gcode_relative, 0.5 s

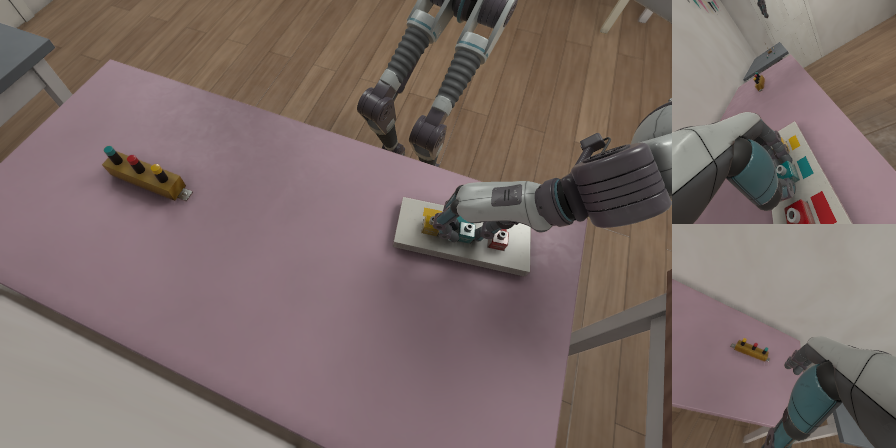R 625 -309 289, 0 0 -100, 100 0 0, 119, tips 21 -14 152, 30 130 154, 6 130 155. L 637 388 43, 0 -3 -100, -40 91 -2, 21, tips 22 -36 153, 33 -78 154, 9 -77 154. Camera 1023 396 648, -37 -29 -88, -60 80 -1

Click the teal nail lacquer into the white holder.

T1 G91 G1 X-0.1 Y0.0 Z0.0
T2 G91 G1 X-1.2 Y0.8 Z-25.2 A0.0 B0.0 C0.0 S6.2
